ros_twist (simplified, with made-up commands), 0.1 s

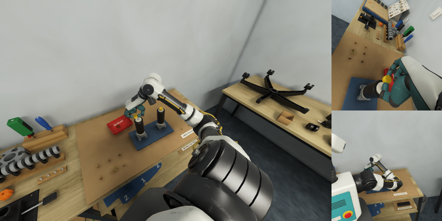R 447 -315 228, 0 0 -100, 63 78 0, 7, tips 18 31 106, 18 62 108, 6 45 63, -10 43 56, -22 42 51. Base. Head -51 42. Camera 64 -71 701, 43 -57 -70, -78 -62 3

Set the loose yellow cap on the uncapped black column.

twist: {linear: {x: 0.007, y: -0.027, z: -0.070}, angular: {x: 0.00, y: 0.00, z: 0.00}}
gripper: {position: 0.000}
thumb: {thumb_x: 0.000, thumb_y: 0.000, thumb_z: 0.000}
index: {index_x: 0.000, index_y: 0.000, index_z: 0.000}
middle: {middle_x: 0.000, middle_y: 0.000, middle_z: 0.000}
ring: {ring_x: 0.000, ring_y: 0.000, ring_z: 0.000}
little: {little_x: 0.000, little_y: 0.000, little_z: 0.000}
cmd_vel: {linear: {x: 0.000, y: 0.000}, angular: {z: 0.00}}
head: {pan: 0.00, tilt: 0.00}
